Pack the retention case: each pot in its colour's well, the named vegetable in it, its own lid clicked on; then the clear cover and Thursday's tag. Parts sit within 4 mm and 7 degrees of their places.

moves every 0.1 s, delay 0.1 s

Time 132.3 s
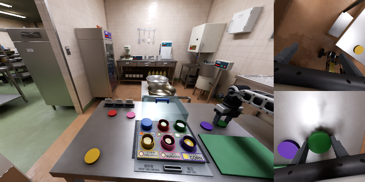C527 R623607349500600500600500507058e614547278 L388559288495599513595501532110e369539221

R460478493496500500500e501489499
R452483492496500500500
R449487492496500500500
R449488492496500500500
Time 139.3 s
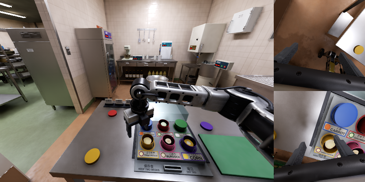C527 R495591320497600505586500552074e568542307 L388559288495599513595501532110e369539221

R449505484501489501500
R449505484501489502500
R448505484501490502500
R449505484501490501500
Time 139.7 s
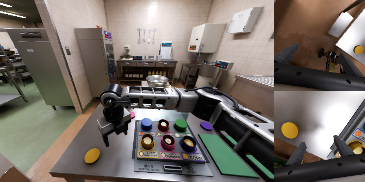C527 R476593314495600506577500564074e553543308 L388559288495599513595501532110e369539221

R452506485501490501500
R457507487501490502500
R470508491501493502500
R483508495501497501500
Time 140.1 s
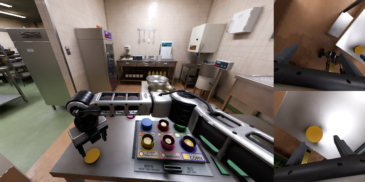C527 R455595307493600506567500574074e533543305 L388559288495599513595501532110e369539221

R493505498
R498501499
hold
R500500500500499500500
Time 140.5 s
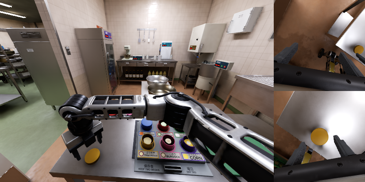C527 R452597306492599507566500575074e529544303 L388559288495599513595501532110e369539221

hold
hold
R500507500
R500515500
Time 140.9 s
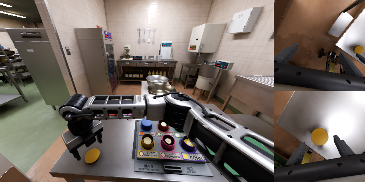C527 R452597307492599507565500576074e529544303 L388559288495599513595501532110e369539221

R500522500
R500525500
R500520499
R500512500
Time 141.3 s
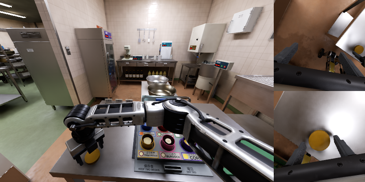C527 R452607306492599506565500576074e529549303 L388559288495599513595501532110e369539221

R500507500
R500503500
hold
R500500500500501500477
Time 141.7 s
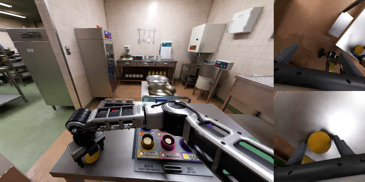C527 R452610306492599507565500576074e529551302 L388559288495599513595501532110e369539221

hold
hold
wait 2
R500500500500499500492
hold
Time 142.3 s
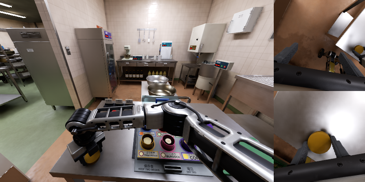C527 R452610306492599507566500575059e529551302 L388559288495599513595501532110e369539221

hold
R500494500
R503488501
R514483503
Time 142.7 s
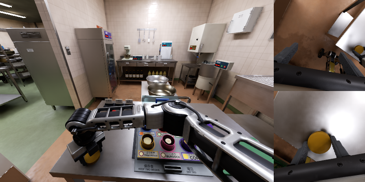C527 R452609306492599506565500576059e529550302 L388559288495599513595501532110e369539221

R527481504499500498500
R537481507498500497500
R543484508497500497500
R546486508496500497500
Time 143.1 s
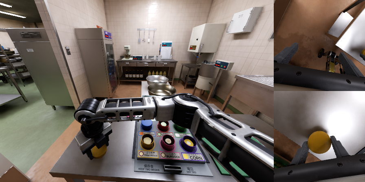C527 R465600309495600505565500576059e543545307 L388559288495599513595501532110e369539221

R547486508497500496500
R547486508497500496500
R547486509497500496500
R547487509497500496500
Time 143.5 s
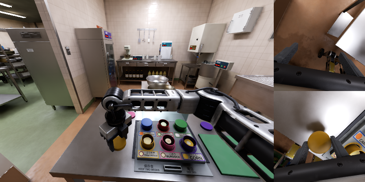C527 R484594312499600501565500576059e556543308 L388559288495599513595501532110e369539221

R546488508497500497500
R542489507497500497500
R538490507498500497500
R527495505498500497500
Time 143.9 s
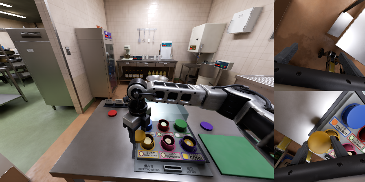C527 R504589315503600496565501576059e573540306 L388559288495599513595501532110e369539221

R516499503
R507501502
hold
hold
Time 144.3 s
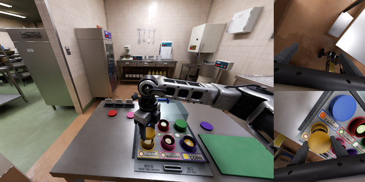C527 R512588317506600495565500576059e579539304 L388559288495599513595501532110e369539221

hold
R499503500
R499507501
R499511502
R499513502
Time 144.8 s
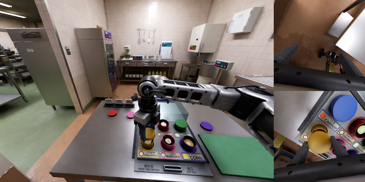C527 R512590317506600495565500576059e578541304 L388559288495599513595501532110e369539221

R499511501
R499507501
R499505500
R500504500
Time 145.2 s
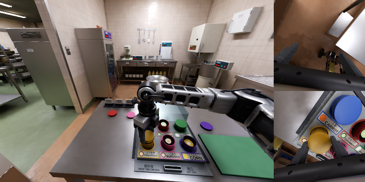C527 R511594318506600495565500576059e578543304 L388559288495599513595501532110e369539221

R501502499
R502500498
R503500498
R503500498
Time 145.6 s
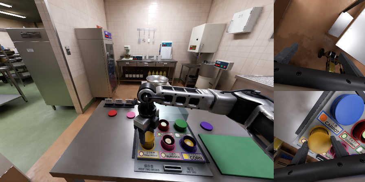C527 R512595317506600495565500576059e579543304 L388559288495599513595501532110e369539221

R502501499502501502500
R501502499504500504500
R500502499504500505500
R500503499504500505500
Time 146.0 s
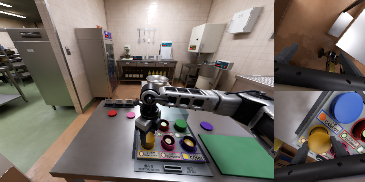C527 R512595317502600498566500575059e582543303 L388559288495599513595501532110e369539221

R500504500505500506500
R499504501505500506500
R499502501503500504500
hold
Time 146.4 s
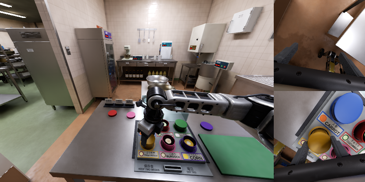C527 R512597317493600506566500575059e587545300 L388559288495599513595501532110e369539221

hold
R501503500
R501507500
R500508500
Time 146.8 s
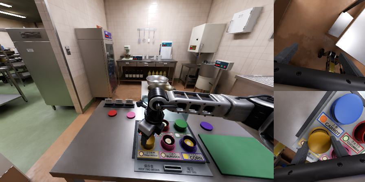C527 R512597317492599506566500575059e587546300 L388559288495599513595501532110e369539221

R500510500
R501512499
R501513499
hold
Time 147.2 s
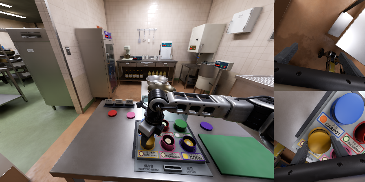C527 R512598317492599507566500575059e587546300 L388559288495599513595501532110e369540221

R501512499
R501508500
R500503500499500499510
R500502500
hold
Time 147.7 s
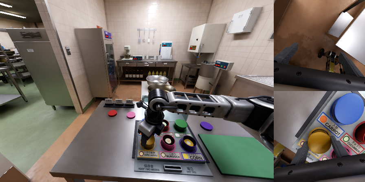C527 R512598317492599507566500575069e587546300 L388559288495599513595501532110e369539221

hold
hold
hold
R500493500
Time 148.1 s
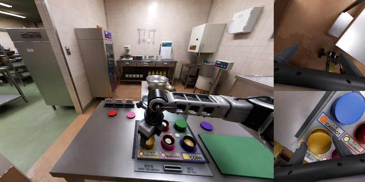C527 R512598317492600506566500575069e587546300 L388559288495599513595501532110e369539221

R501485500
R503474500
R508467502500500500505
R524477508
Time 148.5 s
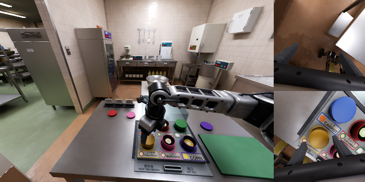C527 R513590317492599507566500575069e587543300 L388559288495599513595501532110e369539221

R541492514499500499500
R549502516
R550505516499500498500
R550506516499500498500
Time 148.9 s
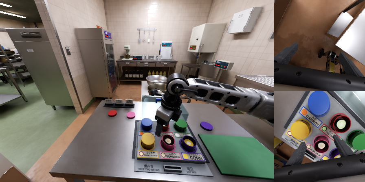C527 R531586323493600506566500576074e598541293 L388559288495599513595501532110e369539221

R549506516499500498500
R549507516499500498500e520499480
R549506516e519497480
R549506516499500499500
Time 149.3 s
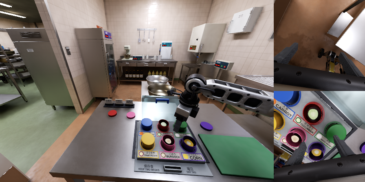C527 R553589330496600504565500576074e609542284 L388559288495599513595501532110e369539221

R549506516499500499500
R549506516499500498500
R549506516499500498500
R549506516499500498500
